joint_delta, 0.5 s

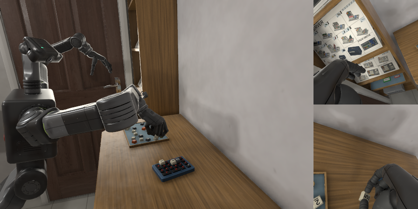R joints 121 50 -107 118 69 -100 115, 487 -267 61, 0 1 -100, 63 -78 0, 6, tips 18 32 107, 18 60 109, 7 45 63, -10 42 56, -22 42 51. L joints 5 127 43 110 115 -77 42, 407 274 310, 0 0 -100, -100 0 0, 96, tips 15 12 123, 21 -106 124, 4 -106 125, -13 -107 122, -28 -104 102. Torso joints 192. Base. Camera 118 -959 451, 46 84 -29, 87 -49 -5

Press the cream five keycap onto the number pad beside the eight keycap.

R557600416434559396664494t501511494i502489495m500500500r499501500l500500500 L502501502498502498499500 T498 B500500500
